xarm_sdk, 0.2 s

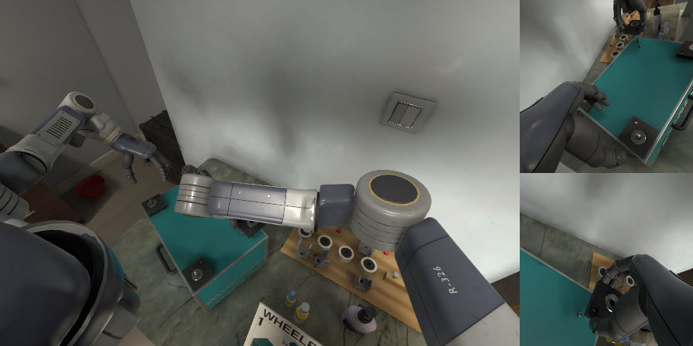R 398 179 250, -1 0 -100, 87 -49 -1, 53, tips 15 11 124, 24 79 125, 7 80 125, -10 42 56, -22 42 51. L 406 496 273, -23 -13 -97, -51 86 0, 72, tips 15 -3 125, 24 -90 125, 7 -90 125, -10 -40 66, -22 -39 59. Base. Camera 108 32 781, 63 24 -74, 36 -93 0
right.set_servo_cartesian([398.3, 179.0, 250.3, -179.5, 0.0, 60.7])
right.set_gripper_position(473)
right.move_thumb(14.7, 11.1, 124.2)
right.move_index(23.8, 79.2, 125.3)
right.move_middle(6.7, 79.8, 125.2)
right.move_ring(-9.9, 42.3, 56.1)
right.move_little(-21.9, 41.9, 51.1)
left.set_servo_cartesian([406.2, 496.0, 273.3, 179.8, -15.1, -149.3])
left.set_gripper_position(637)
left.move_thumb(14.7, -3.0, 124.5)
left.move_index(23.9, -90.0, 125.5)
left.move_middle(6.6, -89.9, 125.1)
left.move_ring(-10.0, -40.5, 65.8)
left.move_little(-21.8, -38.9, 59.4)
base.move(0.0, 0.0, 0.0)

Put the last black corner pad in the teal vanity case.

right.set_servo_cartesian([398.1, 178.5, 244.6, -179.8, -0.3, 60.2])
right.set_gripper_position(340)
right.move_thumb(16.7, 35.3, 120.1)
right.move_index(22.6, 65.8, 123.4)
right.move_middle(6.3, 67.4, 122.3)
right.move_ring(-10.4, 41.7, 56.7)
right.move_little(-21.4, 41.4, 51.4)
left.set_servo_cartesian([406.3, 495.8, 273.5, 179.7, -15.1, -149.3])
left.set_gripper_position(639)
left.move_thumb(14.7, -2.5, 124.5)
left.move_index(23.9, -90.2, 125.4)
left.move_middle(6.5, -90.1, 125.1)
left.move_ring(-10.0, -40.6, 65.7)
left.move_little(-21.4, -39.4, 59.0)
base.move(0.1, 0.0, 0.0)
